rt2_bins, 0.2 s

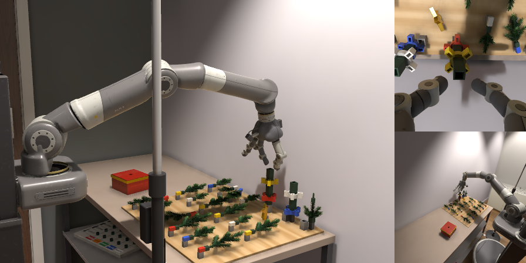R 851 -97 970, 24 10 -97, -7 99 9, 36, tips 0 -31 176, 30 119 162, 0 28 178, -30 124 157. Base. Camera -204 -1408 1436, 48 85 -21, 87 -49 1

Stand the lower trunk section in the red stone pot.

0 126 129 114 127 130 126 205 128 131 128 128 128 128 128 124 128 128 128 128 128 128 128
